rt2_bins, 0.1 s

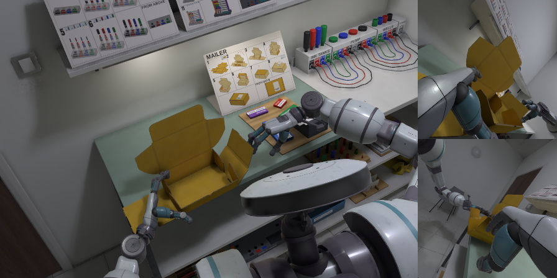R 722 -150 901, -1 51 -86, -2 86 51, 73, tips 21 11 153, 30 104 155, 6 106 155. L 650 199 873, 16 -98 -8, -96 -14 -26, 119, tips 21 45 130, 30 -160 131, 6 -160 131. Base. Camera -269 260 1879, 75 -16 -64, -29 -95 -11

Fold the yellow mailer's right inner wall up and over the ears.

0 134 140 134 124 128 134 97 128 128 128 128 128 128 128 128 128 128 128 128 128 128 128 0 128 128 128 128 128 128 128 128 128 128 128 128
